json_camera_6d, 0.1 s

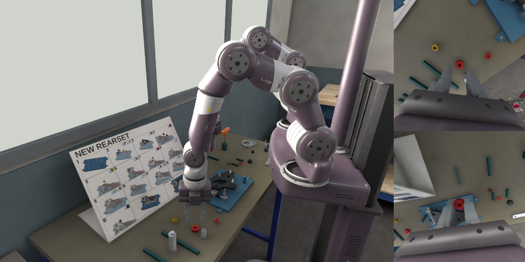R 55 74 1099, -1 92 40, 63 -31 71, 25. L -6 269 802, 0 92 40, 100 0 1, 35. Base. Camera 623, 0 -92 -39
{"right": {"position": [0.055, 0.074, 1.099], "rotation": [-0.773, -0.259, 0.579, 0.635, -0.305, 0.710], "gripper": 0.025}, "left": {"position": [-0.006, 0.269, 0.802], "rotation": [-0.006, -0.396, 0.918, 1.000, -0.001, 0.007], "gripper": 0.035}, "base": [0.000, 0.000, 0.000]}

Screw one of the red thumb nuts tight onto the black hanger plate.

{"right": {"position": [0.077, 0.112, 1.064], "rotation": [-0.957, -0.114, 0.265, 0.289, -0.373, 0.882], "gripper": 0.000}, "left": {"position": [-0.006, 0.269, 0.802], "rotation": [-0.006, -0.396, 0.918, 1.000, 0.000, 0.007], "gripper": 0.035}, "base": [0.000, 0.000, 0.000]}
